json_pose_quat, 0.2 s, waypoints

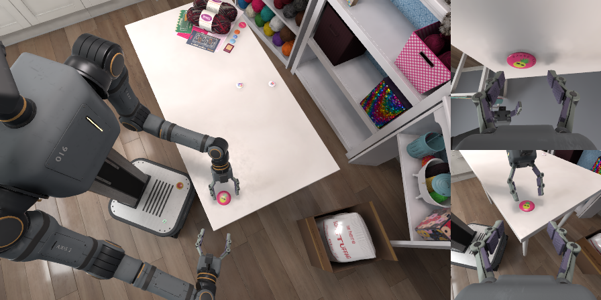R 485 -83 831, -15 88 -45, 98 17 0, 85. L 466 80 782, 32 -53 -79, 85 53 -1, 83. Camera 523 -84 1832, -11 31 -94, 94 34 0
{"right": {"position": [0.485, -0.083, 0.831], "rotation": [0.400, -0.548, -0.653, -0.336], "gripper": 0.085}, "left": {"position": [0.466, 0.080, 0.782], "rotation": [0.281, 0.454, 0.830, -0.163], "gripper": 0.083}}

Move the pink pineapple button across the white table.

{"left": {"position": [0.479, 0.103, 0.797], "rotation": [0.216, 0.399, 0.881, -0.138]}}
